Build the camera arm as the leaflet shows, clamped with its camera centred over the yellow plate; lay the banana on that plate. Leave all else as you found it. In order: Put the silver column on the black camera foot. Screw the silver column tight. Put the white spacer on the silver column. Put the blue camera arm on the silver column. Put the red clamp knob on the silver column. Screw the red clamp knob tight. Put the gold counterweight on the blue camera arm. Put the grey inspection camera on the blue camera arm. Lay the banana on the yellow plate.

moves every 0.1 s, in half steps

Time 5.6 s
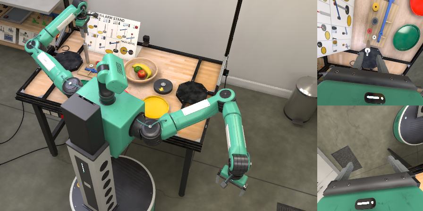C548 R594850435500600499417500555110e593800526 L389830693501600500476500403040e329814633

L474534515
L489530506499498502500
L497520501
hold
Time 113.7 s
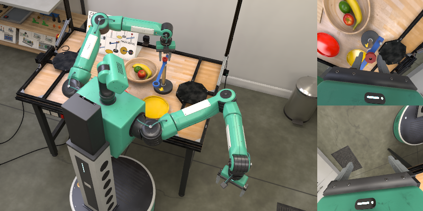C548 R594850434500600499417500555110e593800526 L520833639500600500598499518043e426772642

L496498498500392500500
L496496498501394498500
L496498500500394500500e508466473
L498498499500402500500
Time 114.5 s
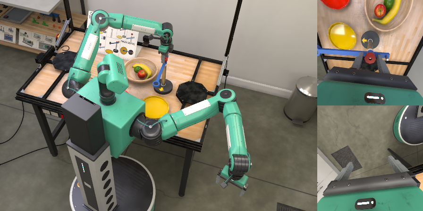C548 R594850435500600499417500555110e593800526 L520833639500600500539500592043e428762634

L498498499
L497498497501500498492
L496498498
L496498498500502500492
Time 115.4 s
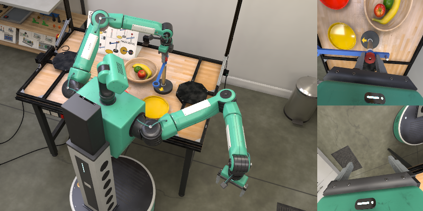C548 R594850434500600499417500555110e593800526 L520833639500600501540499592032e428762634

L496510498500586500500
L496510498500604500500
L496510498499606502500
L497510497499606502500
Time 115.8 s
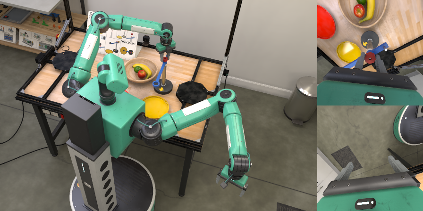C548 R594850434500600499417500555110e593800526 L520833639501600501591499541032e427769639

L495510496499606502500
L495510498499608502500e503532519
L495510498499608502500e504530517
L493510497499608502500e505534518
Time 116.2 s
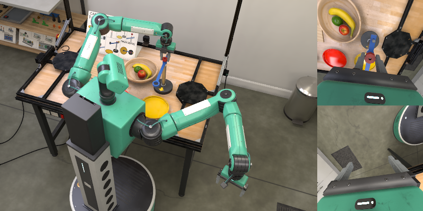C548 R594850434500600499417500555110e593800526 L520833639501600501593499462032e426775643

L493510497498608504500e506534516
L493510497498608504500e509534515
L493510497499608502500e507532514
L493510497499608502500
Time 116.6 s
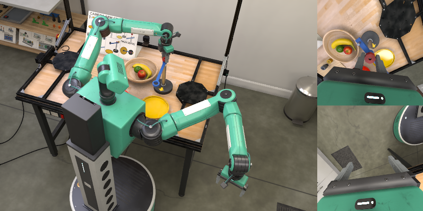C548 R594850434500600499417500555110e593800526 L521833639501600501536500407032e427780646

L492510499499608502500
L492510499499606502500
L492510499501608503500
L492510499501608503500e508524508
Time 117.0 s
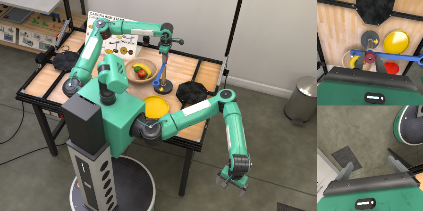C548 R594850434500600499417500555110e593800526 L521833639501600501457501410032e427786648

L494510499499606502500e506522507
L493510501499608502500e506524507
L493510501499608502500
L493510501499606502500
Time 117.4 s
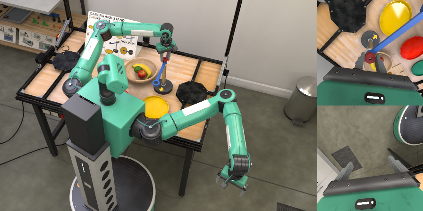C548 R594850434500600499417500555110e593800526 L520833638501600501405502470032e428790650

L493510501499606502500
L493510501501608503500
L495510502501606503500
L496510500501606503500e510516502
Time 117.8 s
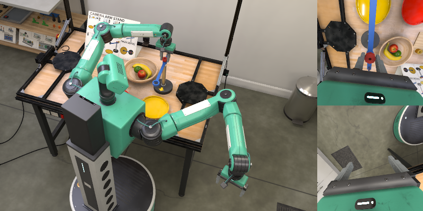C548 R594850434500600499417500555110e593800527 L520833638501600500412501548032e428795651

L496510500501608503500e508514501
L496508500501612503500e510518502
L496508500499602502500e507520503
L496506500499566502500
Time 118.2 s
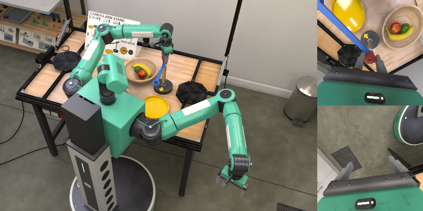C548 R594850435500600499417500555110e593800527 L520834639501600500472500596033e429797651

hold
L498506499500508500500
hold
hold
L498502499500504500490
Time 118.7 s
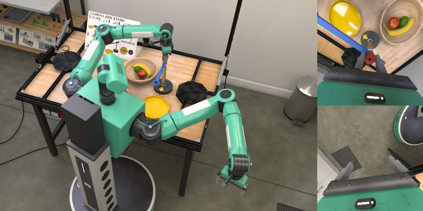C548 R594850434500600499417500555110e593800526 L520834639501600500481500598032e429798651

L496498498500504500511
hold
hold
hold
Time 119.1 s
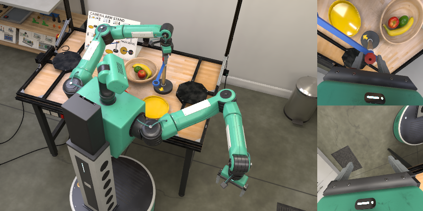C548 R594850434500600499417500555110e593800526 L520834639500600500482500598043e429798651

hold
L497498501
hold
L498498499
hold
L496494498
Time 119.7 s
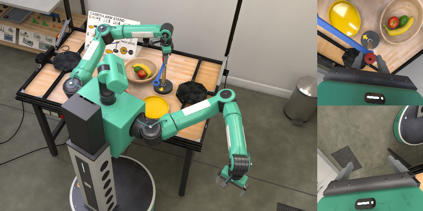C548 R594850434500600499417500555110e593800526 L520833639500600500483500598043e429798651

L496470500
L489448504500498500503
L463464514500488500500
L434494530500476500500
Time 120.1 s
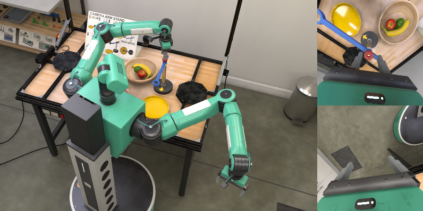C548 R594850434500600500417500555110e593800526 L517826640500600501479500598046e427794651

L415524539500470500500
L410542541500470500500
L411550540500470500500e411526520
L413548540500468500500
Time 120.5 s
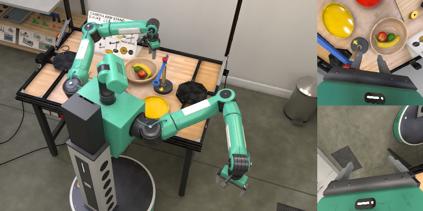C548 R594850435500600499417500555110e593800526 L498835649501600501457500590046e407799657

L413548540500468500500
L410550541498470499500
L410550541498470499500
L411550540499468502500
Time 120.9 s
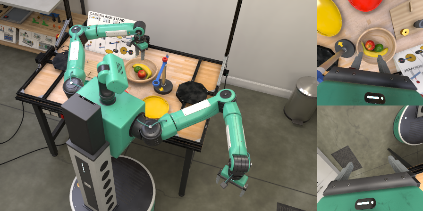C548 R594850435500600499417500555110e593800526 L479846659501600500436501577046e386807658

L411550540499468502500e417524490
L413550540500470500500e417524486
L412550542500470500500e418528482
L412550542500468500500e426524479
